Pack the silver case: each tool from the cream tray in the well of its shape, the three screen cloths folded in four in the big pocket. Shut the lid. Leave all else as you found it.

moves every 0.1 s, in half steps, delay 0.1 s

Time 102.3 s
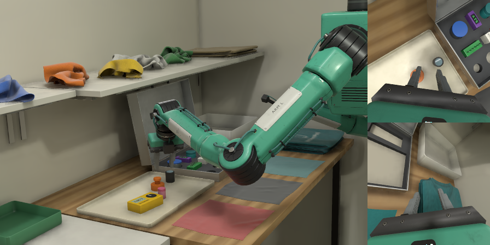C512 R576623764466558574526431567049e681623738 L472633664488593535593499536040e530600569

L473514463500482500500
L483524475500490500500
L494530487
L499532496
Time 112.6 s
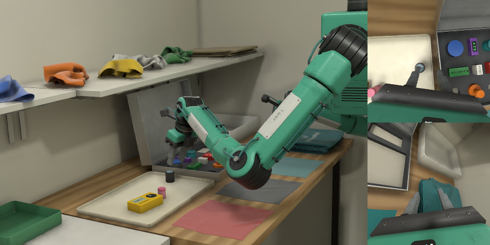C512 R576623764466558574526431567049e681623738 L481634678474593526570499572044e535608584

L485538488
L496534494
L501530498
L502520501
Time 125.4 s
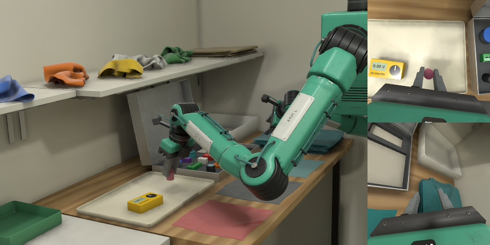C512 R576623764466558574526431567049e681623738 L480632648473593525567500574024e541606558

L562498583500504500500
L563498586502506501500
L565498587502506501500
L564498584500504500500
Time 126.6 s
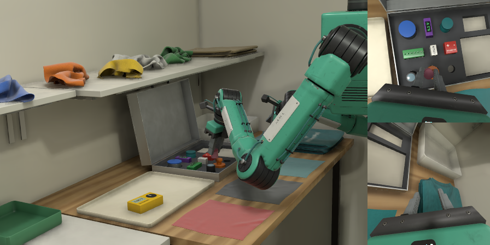C512 R576623764466558574526431567049e681623738 L522631706476593527574499567024e546615608

L546512561502504501500
L533518544
L522524527
L511524510500500500500
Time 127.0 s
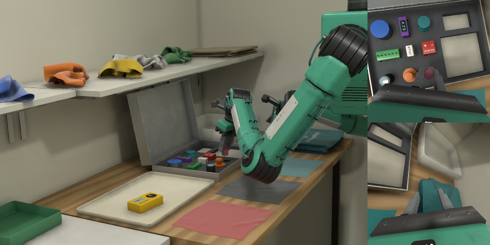C512 R576623764466558574526431567049e681623738 L530635718476593529576499565024e550616616

L504522501
L503516499
L501508498
hold
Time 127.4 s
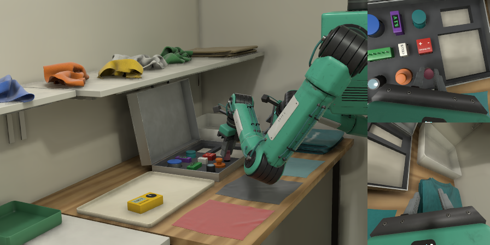C512 R576623764466558574526431567049e681623738 L531639719476593528576500565024e551617616

hold
L501498496
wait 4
L499498497
hold
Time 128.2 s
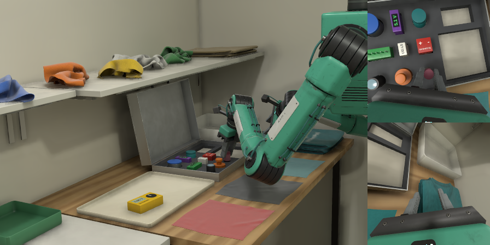C512 R576623764466558574526431567049e681623738 L531639719476593528576500565024e551617615

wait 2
L501500498
L500502500
L502504501
L503506499
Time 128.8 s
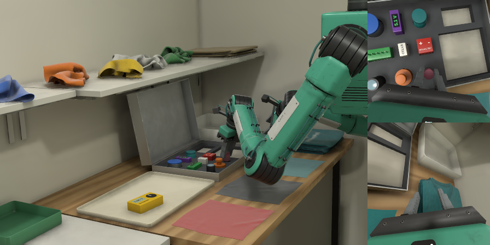C512 R576623764466558574526431567049e681623738 L531640719476593528576500565024e551617616

L501506496
L501506498
L501506498
L501506498
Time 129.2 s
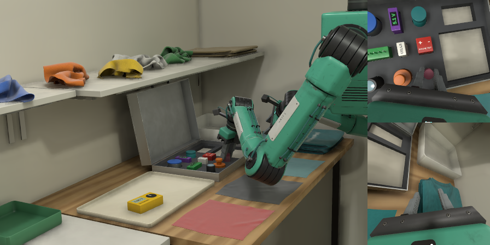C512 R576623764466558574526431567049e681623738 L531642719476593528576500565024e552617615

L501506498
L501504498
L501502498
L501502496
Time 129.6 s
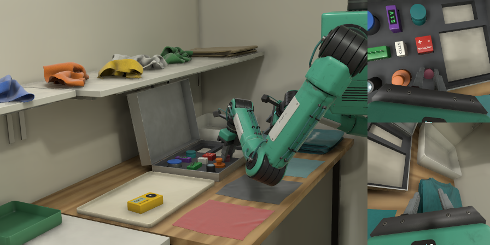C512 R576623764466558574526431567049e681623738 L531643719476593528576500565024e552617615

hold
hold
L501502498500500500510
L501500498
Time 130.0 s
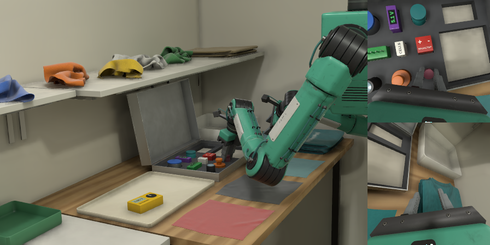C512 R576623764466558574526431567049e681623738 L531643719476593529576500565024e552617615

hold
hold
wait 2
L501494498
L501490498
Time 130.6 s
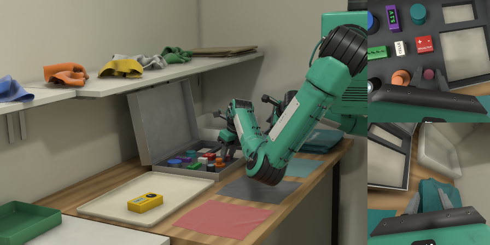C512 R576623764466558574526431567049e681623738 L531643719476593529576500565034e552617615

L501478498
L501468496
L497462490
L491462482
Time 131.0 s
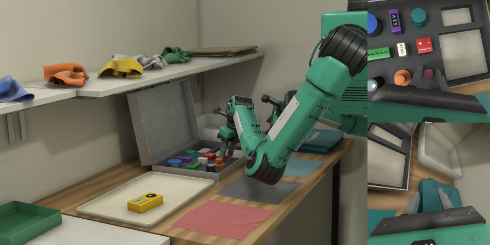C512 R576623764466558574526431567049e681623738 L531639719476593529576500565034e551617615

L478470467500498500500e478492477
L467480450500498500504
L457486436502498501500
L453492428502498501508
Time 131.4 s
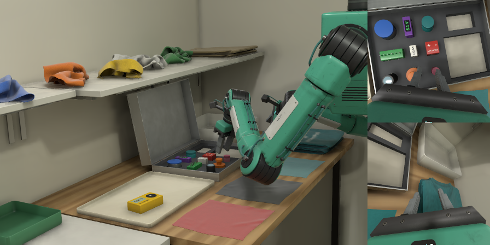C512 R576623764465558574526431567049e681623738 L526633713475593528575500566038e547615611

L448496420501496503500
L445496417499496502509
L443496416500496500500
L443498416502496501508
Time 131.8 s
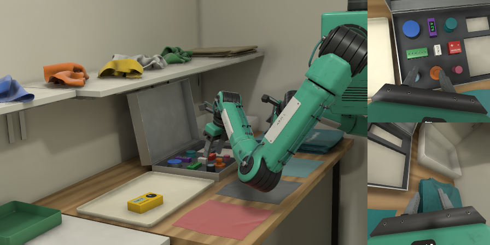C512 R576623764465558574526431567049e681623738 L515632696474592529574500568055e544615596

L442500413501496503500
L442498413501496503509
L442498413502496501500
L442498413502496501509e493478425
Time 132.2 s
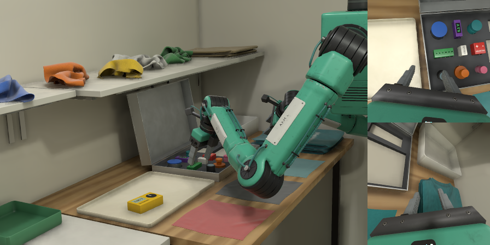C512 R576623764465558574526431567049e681623738 L502632678472592529572500570072e543613579

L443498414501496503500
L443498416501494503508
L441498415
L441498415499496502509
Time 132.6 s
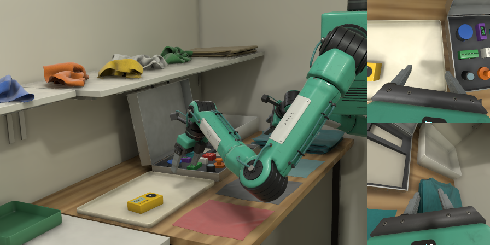C512 R576623764466558574526431567049e681623738 L488632658470591529569499573088e542608560

L443498414501496503500
L443498414502496501509
L443498416502496501500
L444500419501496503503
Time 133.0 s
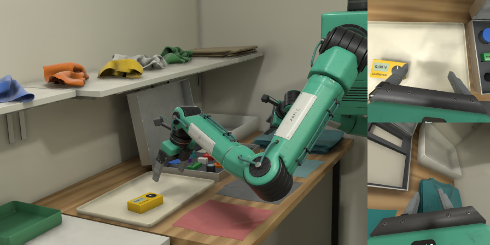C512 R576623764466558574526431567049e681623738 L477632642469591529567499574106e543603550

L448504424499496502500
L454510431
L464518445499498502500
L473524456
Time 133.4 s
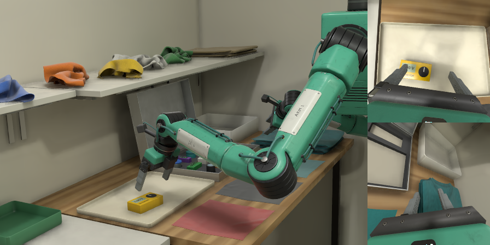C512 R576623764466558574526431567049e681623738 L464634624468590528565499576109e545598541

L483528475
L491532488
L499532497
L502528501
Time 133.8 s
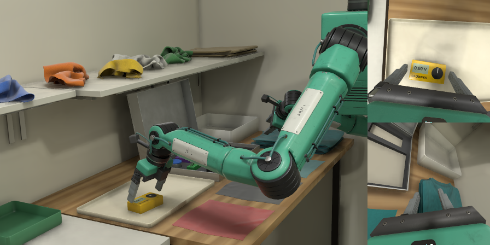C512 R576623764466558574526431567049e681623738 L461640619467590528565500576109e546598540

L502518501
L502508501
hold
L503498499
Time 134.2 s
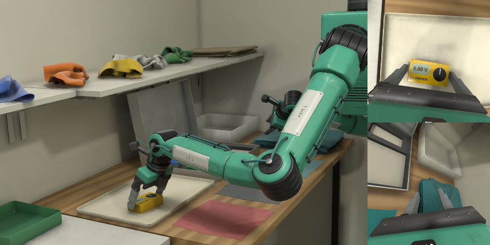C512 R576623764466558574526431567049e681623738 L461645619467590528565500576109e547599541

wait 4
L502498501
hold
L503498503
hold
L502496501
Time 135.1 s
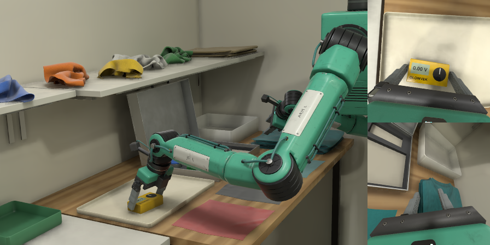C512 R576623764466558574526431567049e681623738 L461645619467590528565500576109e547600541

hold
L500496500502500501493
L499496502
L499498502500500500493
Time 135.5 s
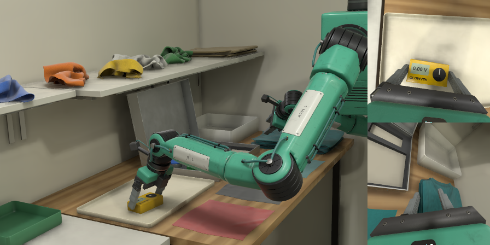C512 R576623764466558574526431567049e681623738 L461644619467590529565500576102e547600541

hold
L502498501500500500493
hold
L502498501500500500493
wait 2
L502490501
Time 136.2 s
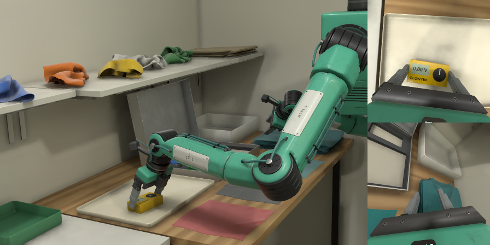C512 R576623764466558574526431567049e681623738 L460644619467590529565499576099e547600541

L503480499
L503468499
L502460501
L502456501
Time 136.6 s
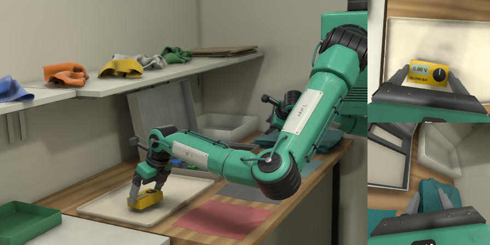C512 R575623764466558574526431567049e681623738 L460640619467590529565499576099e546599540

L502458501
L502466501
L502478501
L502488501
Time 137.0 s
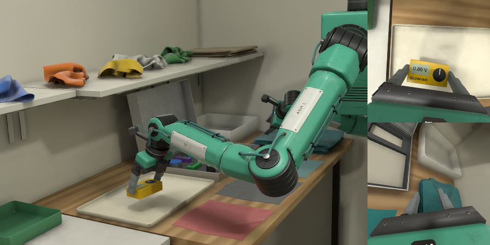C512 R576623764466558574526431567049e681623738 L460632619467590529565499576099e544596539

hold
L503496499
hold
B500500499
B500500489
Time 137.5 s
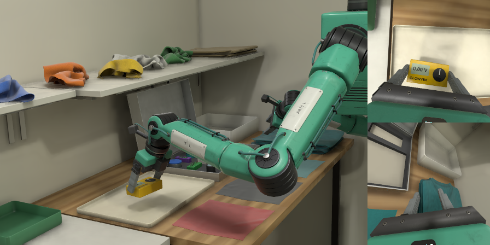C512 R576623764466558574526431567049e681623738 L460632619467590529565499576099e544596539

B500500472
B500500455
B500500445
B500500443
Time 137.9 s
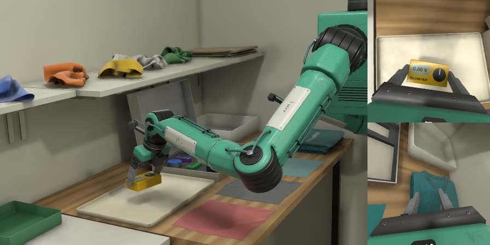C512 R588622770473558577533431564049e688623735 L459632637470590532572499569099e536596547

B500500450
B500500463
B500500482
hold
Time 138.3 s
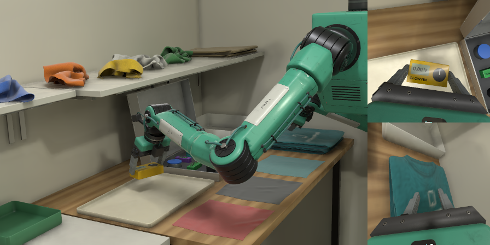C512 R605623776483558579541431559049e701623727 L460632661475590535581500559099e522596564

hold
hold
hold
L506496506
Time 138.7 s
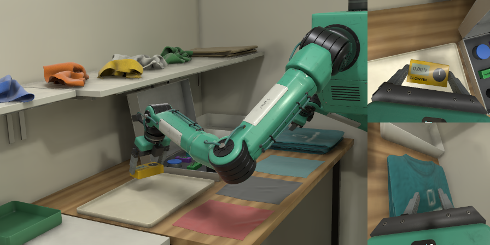C512 R605622776483558580541431559049e701623727 L459632661475590536581499559099e522596564

L511496517500498500500
L522498540500494500500
L533498563500492500500
L540498578500490500500
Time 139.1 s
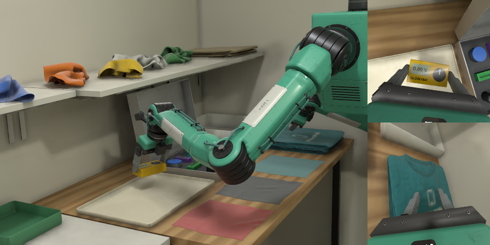C512 R605622775483558580541431559049e701623727 L463632667474590535579499561099e522597567

L542496585500490500500
L547498589500490500500
L547498589500490500500
L547498589502490501500
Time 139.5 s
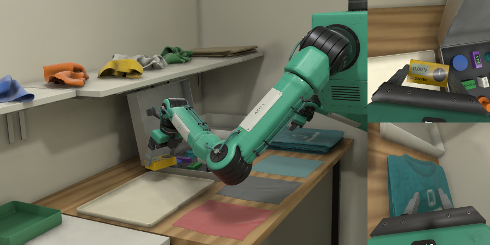C512 R605623776483558580541431559049e701623727 L471632685471590532574499567099e522603582

L546496586501490503500
L546498586500488500500
L546498586500488500500
L546498586500490500500
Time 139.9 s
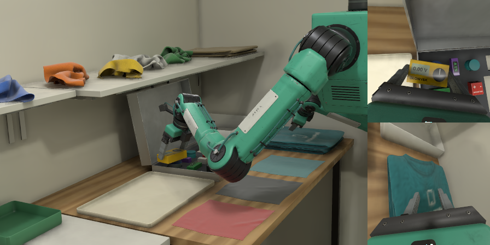C512 R605623776483558580541431559049e701623727 L481632704469590530568499573099e524608600

L545496588500490500500
L547498589500490500500
L547498589502490501500
L546498584502490501500
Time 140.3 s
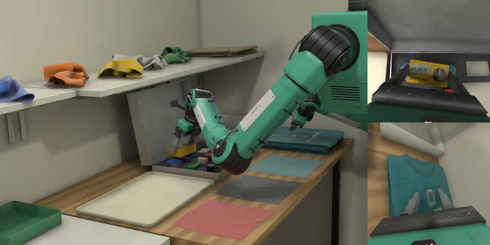C512 R605623776483558580541431559049e701623727 L491632724466590527562500578099e527609620

L545496584500488500500
L548498587500488500500e526482590
L546496586502490501500e527478586
L545498584502490501500e529474585
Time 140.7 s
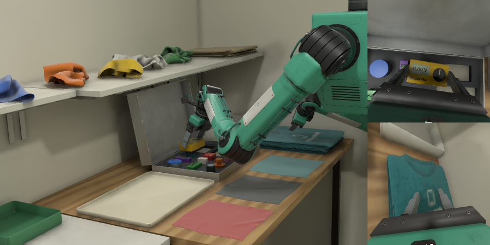C512 R605623776483558579541431559049e701623727 L500633743464590524555500583099e533607639

L543498581500490500500
L541500576500492500500
L535506563
L523512542502498501500
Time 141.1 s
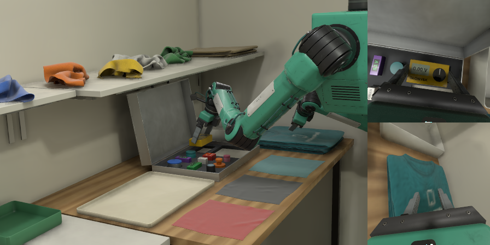C512 R605623776483558579541431559049e701623727 L509633760462590521549501587099e540601656

L515518524
L507520509
L504518501
L501514498
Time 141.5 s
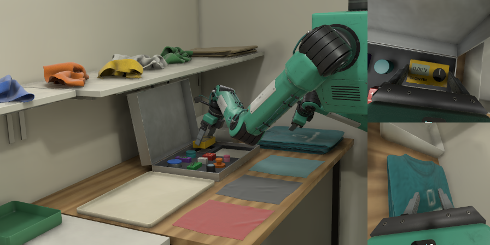C512 R605623776483558579541431559049e701623726 L512638766462590521549500587099e544599662

L501506498
hold
hold
hold
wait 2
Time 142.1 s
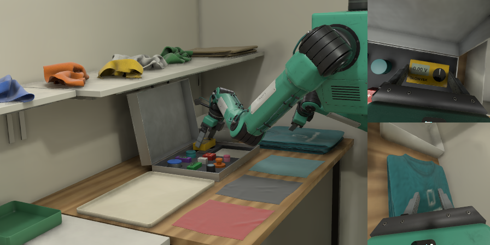C512 R605623776483558579541431559049e701623727 L512639766462590521549500587099e545599662

L499498496
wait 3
L501498496
L500500494
L499502491
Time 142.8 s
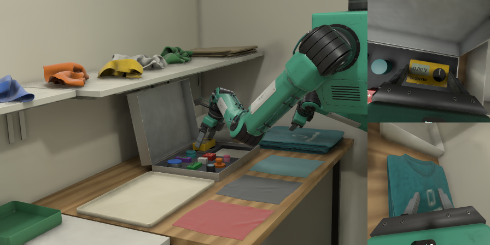C512 R605623776483558579541431559049e701623727 L512639765462590521549500587099e545600662

L498502493
L499502496
L501504498
L503506499
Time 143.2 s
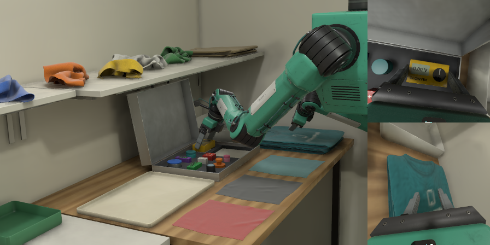C512 R605623776483558579541431559049e701623727 L511641764462590521549500587099e545600661

L501510498
L501498498
hold
hold
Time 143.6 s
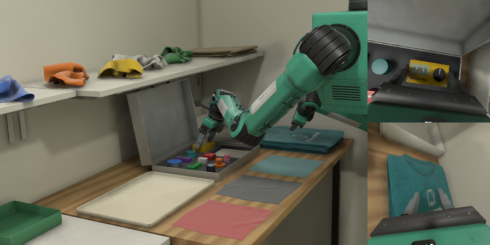C512 R605623776483558579541431559049e701623727 L511641765461590521549501587099e545600661

hold
hold
hold
L503496499
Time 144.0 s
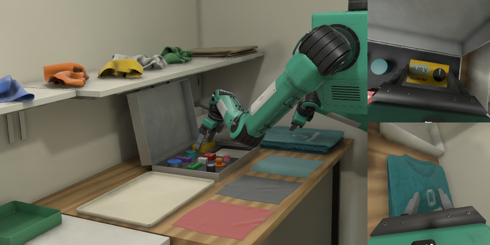C512 R605623776483558579541431559049e701623727 L511641764462590521549500587099e545600661

hold
L503496499
L503498499
L503500499
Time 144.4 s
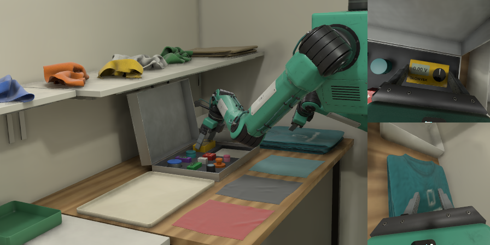C512 R605623776483558579541431559049e701623727 L512641765462590521549500587099e545600661

L501504498
L501504498
L501504498
L501504498
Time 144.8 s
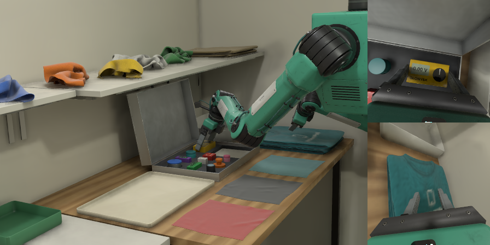C512 R605623776483558579541431559049e701623727 L512642765462590521549500587099e545600661

L501504496
L501504496
L501504498
L501502498
